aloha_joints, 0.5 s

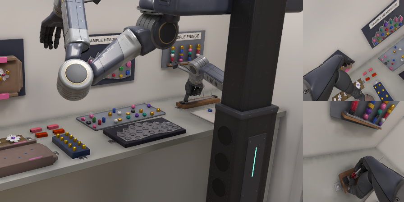R joints -34 -4 28 109 -25 -73 60, 452 -242 852, 19 10 -98, 66 -75 5, 12, tips 18 28 107, 17 66 108, 6 43 72, -10 40 63, -22 40 55. L joints 91 69 -43 116 79 -104 10, 354 402 1149, 0 0 -100, -100 0 0, 96, tips 15 12 123, 21 -106 124, 4 -106 125, -13 -107 122, -28 -104 102. Torso joints 625. Base. Camera -941 947 1434, 77 -55 -31, -57 -82 6
[1.592, 1.208, -0.751, 2.027, 1.383, -1.819, 0.173, 1.00, 0.015, 0.012, 0.123, 0.021, -0.106, 0.124, 0.004, -0.106, 0.125, -0.013, -0.107, 0.122, -0.028, -0.104, 0.102, -0.595, -0.071, 0.484, 1.897, -0.436, -1.275, 1.043, 0.13, 0.018, 0.028, 0.107, 0.017, 0.066, 0.108, 0.006, 0.043, 0.072, -0.010, 0.040, 0.063, -0.022, 0.040, 0.055, 0.625, 0.000, 0.000, 0.000]

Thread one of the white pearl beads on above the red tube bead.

[1.592, 1.208, -0.751, 2.027, 1.383, -1.819, 0.173, 1.00, 0.015, 0.012, 0.123, 0.021, -0.106, 0.124, 0.004, -0.106, 0.125, -0.013, -0.107, 0.122, -0.028, -0.104, 0.102, -0.591, -0.058, 0.485, 1.920, -0.434, -1.302, 1.022, 0.16, 0.017, 0.026, 0.107, 0.017, 0.068, 0.108, 0.007, 0.044, 0.073, -0.010, 0.040, 0.065, -0.021, 0.040, 0.059, 0.625, 0.000, 0.000, 0.000]
